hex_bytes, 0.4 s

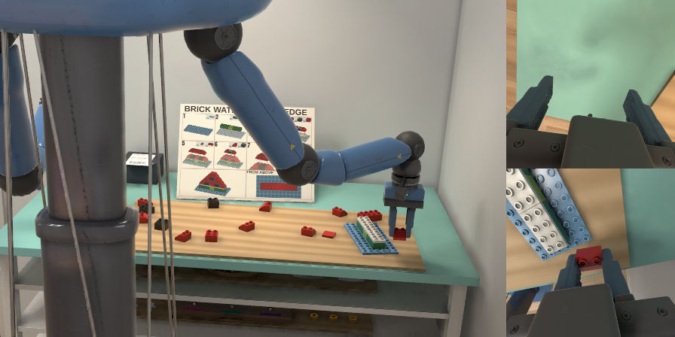R 397 690 1645, 0 100 0, 99 0 -13, 30. L -498 654 1797, 0 100 0, 100 0 4, 94. Base. Camera 767, 1 31 95, 100 -4 0

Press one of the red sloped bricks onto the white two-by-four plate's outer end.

92D5D97FA80B80251FFEF800800800800800800000800800800
